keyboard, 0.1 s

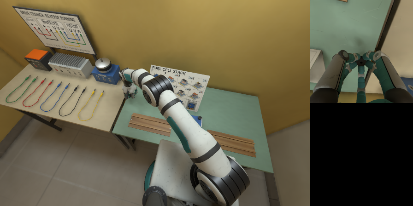R -193 852 582, -3 100 4, -54 -5 84, 20, tips 0 -18 146, 18 -5 146, 11 14 146, -11 14 146, -18 -6 146. Base. Camera 908, 0 86 51, 100 0 0

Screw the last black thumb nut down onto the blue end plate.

> d11 r19 s4 q5 x15 middle 0 0 1 ring -1 1 1
